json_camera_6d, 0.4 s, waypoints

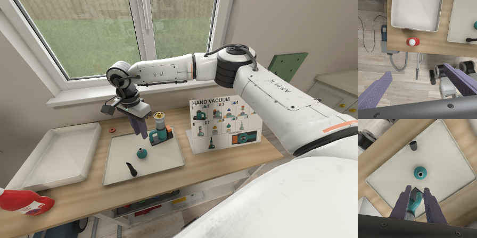R -162 63 515, 0 73 69, -86 -35 38, 31. L -455 118 168, 0 73 68, 88 -32 35, 128. Base. Head -28 43. Camera 1210, 0 -73 -68
{"right": {"position": [-0.162, 0.063, 0.515], "rotation": [-0.515, 0.588, -0.624, -0.857, -0.352, 0.376], "gripper": 0.031}, "left": {"position": [-0.455, 0.118, 0.168], "rotation": [-0.477, -0.600, 0.642, 0.879, -0.325, 0.350], "gripper": 0.128}, "base": [0.000, 0.000, 0.000], "head": [-0.497, 0.751]}

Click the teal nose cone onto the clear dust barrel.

{"right": {"position": [-0.181, 0.132, 0.552], "rotation": [-0.514, 0.586, -0.626, -0.858, -0.355, 0.372], "gripper": 0.031}, "left": {"position": [-0.455, 0.118, 0.168], "rotation": [-0.477, -0.601, 0.642, 0.879, -0.325, 0.349], "gripper": 0.128}, "base": [0.000, 0.000, 0.000], "head": [-0.496, 0.751]}
